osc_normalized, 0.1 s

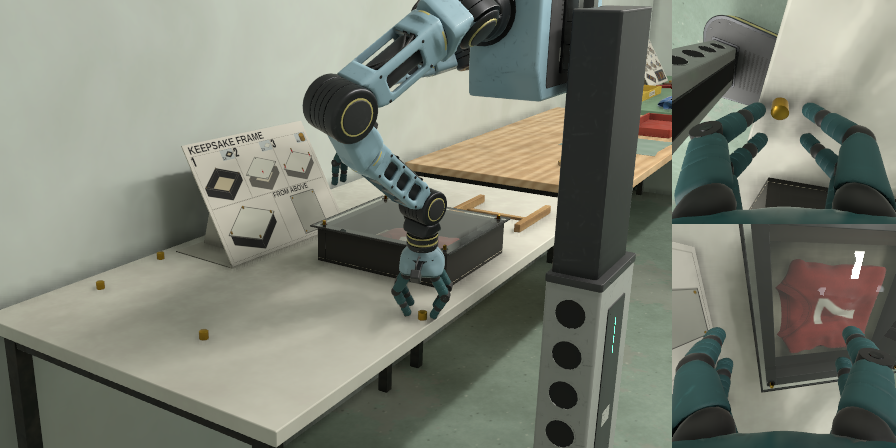R 489 -98 972, -16 0 -99, -99 0 16, 112, tips 18 -66 131, 19 66 131, -19 66 131, -19 -66 131. L 156 191 820, 6 -16 -99, 94 34 0, 35, tips 19 25 131, 19 -26 131, -19 -26 131, -19 26 131. Base. Camera -553 1505 1446, 55 -78 -30, -82 -57 0

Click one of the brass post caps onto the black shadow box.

[0.000, 0.000, 0.000, 0.000, 0.000, 0.000, -1.00, 0.000, 0.000, 0.000, 0.000, 0.000, 0.000, 0.000, 0.000, 0.000, 0.000, 0.000, 0.000, 0.000, 0.000, 0.000, 0.000, 0.000, 0.000, 0.38, 0.000, 0.000, 0.000, 0.000, 0.000, 0.000, 0.000, 0.000, 0.000, 0.000, 0.000, 0.000, 0.000, 0.000, 0.000]
